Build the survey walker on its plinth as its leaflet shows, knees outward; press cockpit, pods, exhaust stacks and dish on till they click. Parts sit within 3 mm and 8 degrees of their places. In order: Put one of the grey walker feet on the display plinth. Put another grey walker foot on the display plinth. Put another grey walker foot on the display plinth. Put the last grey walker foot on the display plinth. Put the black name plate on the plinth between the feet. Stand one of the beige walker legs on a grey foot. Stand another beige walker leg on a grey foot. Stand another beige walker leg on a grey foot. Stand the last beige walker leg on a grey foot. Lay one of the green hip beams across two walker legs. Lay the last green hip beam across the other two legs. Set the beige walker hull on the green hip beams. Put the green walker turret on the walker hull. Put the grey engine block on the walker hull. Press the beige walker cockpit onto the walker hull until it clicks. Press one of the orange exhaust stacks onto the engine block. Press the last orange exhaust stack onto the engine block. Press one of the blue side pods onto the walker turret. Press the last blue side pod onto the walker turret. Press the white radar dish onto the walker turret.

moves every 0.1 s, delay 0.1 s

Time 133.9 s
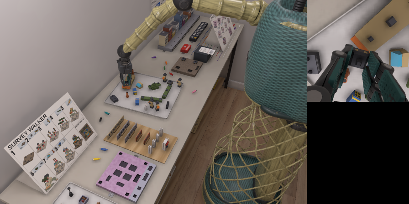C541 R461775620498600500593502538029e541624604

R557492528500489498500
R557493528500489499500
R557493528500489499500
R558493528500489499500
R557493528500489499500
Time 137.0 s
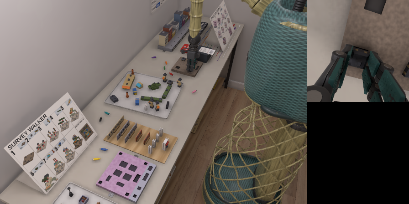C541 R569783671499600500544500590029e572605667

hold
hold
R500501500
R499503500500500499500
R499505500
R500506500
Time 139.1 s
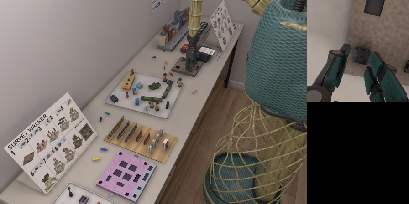C541 R566779669500600500554500584036e572601663

R475491479500534500497
R474496479500534500500
R475499478500533500496
R475500478500533500500
R475501478500533501497
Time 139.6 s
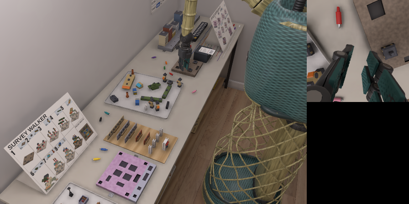C541 R553774658500600500593499536026e565597649

R475502479500533501500
R475503479500534500497
R475504479500534500500
R476506479500532501497
R478510481500528501500e487512478
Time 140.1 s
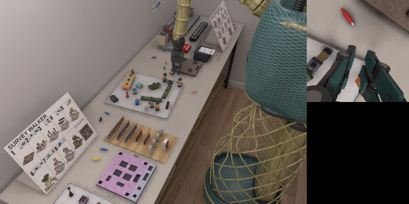C541 R538776645500600500594500467018e554601628

R483514485500523500500
R490513492500513500500
R496509497500505501500
R500504499
hold
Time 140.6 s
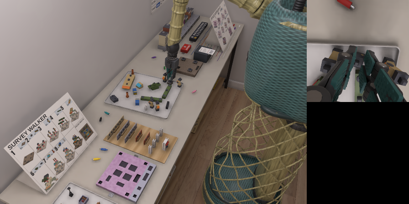C541 R531782639500600500581500442017e550606623

hold
hold
R500505500
R501509501
R501510501
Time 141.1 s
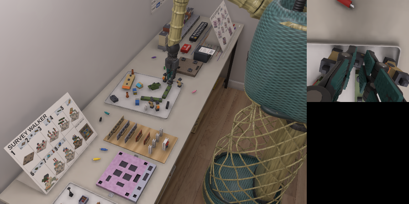C541 R531783639500600500581500442017e550607624

R500507500500500500483
R500504499
hold
hold
R500498500
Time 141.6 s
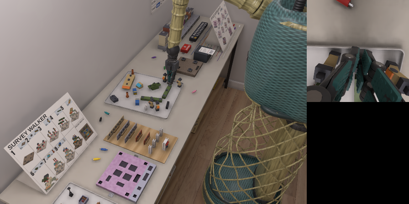C541 R532786640500600500581500442008e549610625

R500488501
R502475504500499500500
R508468519500498500500
R514469538500496500500
R518482552499494500500
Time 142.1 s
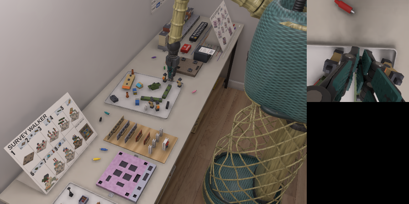C541 R533777643499600501582501443008e553602626

R520496559499494499500
R521504560500494499500
R521507557501494500500
R517511548501495500500
R514514537501496500500
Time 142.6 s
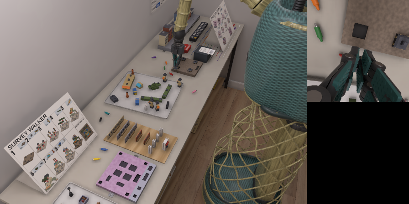C541 R544774674500600499588500452008e564600650

R507514522
R503510508
R500504501
hold
hold
